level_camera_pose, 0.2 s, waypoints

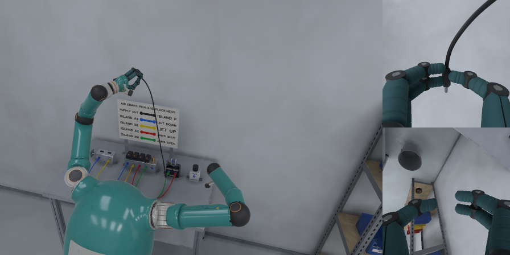R 266 1056 1109, 38 85 36, -35 -23 91, 26, tips 0 -22 129, 12 21 131, -12 21 131. L -213 504 1284, 68 -10 73, -19 93 31, 5, tips 0 12 129, 12 -9 132, -12 -10 131. Base. Camera 1258, 4 52 85, 100 -8 0
R567764527538585536465477591026t500500500i500500500m500500500 L447626571568490573481593531005t500500500i500500500m500500500 B500500500

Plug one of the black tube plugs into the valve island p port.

R566764527538585536465477591026 L447626571568490573481593531000t500485490i500514491m500514492 B500466513
